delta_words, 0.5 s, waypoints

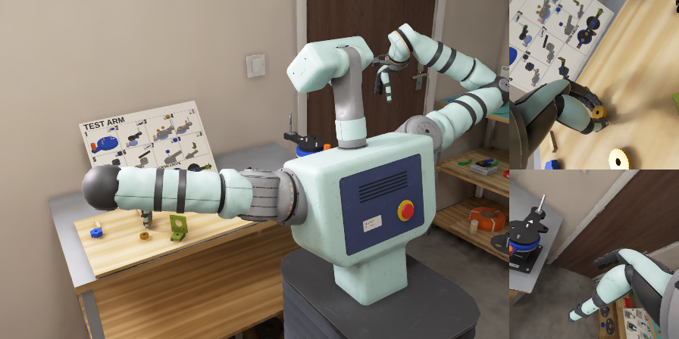R 379 369 1339, 0 100 0, -8 0 100, 81, tips 12 -10 103, 18 89 104, 3 89 105. L -354 661 1137, 0 100 0, 17 0 -99, 20, tips 13 -23 104, 20 -56 105, 5 -56 105. Base. Camera 692, -2 41 91, 100 5 0

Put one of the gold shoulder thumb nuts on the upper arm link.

R right 0t500500500i500500500m500500500 L right 52 up 44 away 32 cw 4 close 17t500491498i499506499m500505499 B500500500
